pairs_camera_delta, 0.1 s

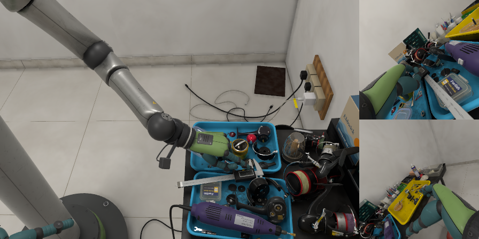R -189 233 548, 90 6 44, 27 71 -65, 96, tips 15 -12 123, 21 106 124, 4 106 125, -13 107 122, -28 104 102. L 132 134 890, 47 64 60, -86 21 46, 0, tips 36 -83 87, 21 -107 124, 5 -40 64, -10 -37 58, -13 -30 86. Camera 784, -7 -67 -73

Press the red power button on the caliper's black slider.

R: position x=+0 y=+0 z=+0 | L: position x=-1 y=-7 z=-8 rotation rx=+0.1 ry=-0.2 rz=+0.1 thumb thumb_x=+0 thumb_y=+0 thumb_z=+0 index index_x=+0 index_y=+1 index_z=+1 middle middle_x=+0 middle_y=+0 middle_z=+0 ring ring_x=+0 ring_y=+0 ring_z=+0 little little_x=+1 little_y=+1 little_z=-4
